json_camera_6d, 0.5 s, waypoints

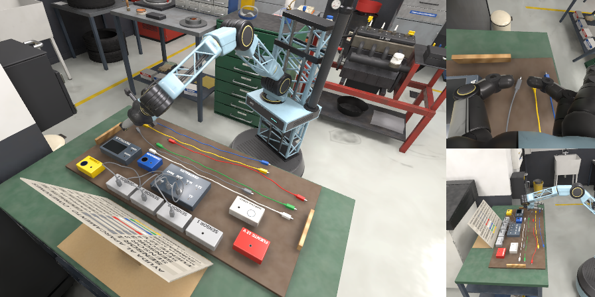R -371 -121 1023, -56 13 82, 62 -59 52, 23, tips 0 -24 158, 30 124 157, 0 22 160, -30 125 157. Base. Camera 704, 5 -73 -68
{"arm": {"position": [-0.371, -0.121, 1.023], "rotation": [-0.556, -0.794, -0.247, 0.618, -0.593, 0.516], "gripper": 0.023, "thumb": [0.000, -0.024, 0.158], "index": [0.030, 0.124, 0.157], "middle": [0.000, 0.022, 0.160], "ring": [-0.030, 0.125, 0.157]}, "base": [0.000, 0.000, 0.000]}

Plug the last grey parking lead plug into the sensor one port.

{"arm": {"position": [-0.368, -0.109, 1.039], "rotation": [-0.561, -0.790, -0.248, 0.623, -0.600, 0.502], "gripper": 0.023, "thumb": [0.000, -0.024, 0.158], "index": [0.030, 0.124, 0.157], "middle": [0.000, 0.022, 0.160], "ring": [-0.030, 0.125, 0.156]}, "base": [0.000, 0.000, 0.000]}
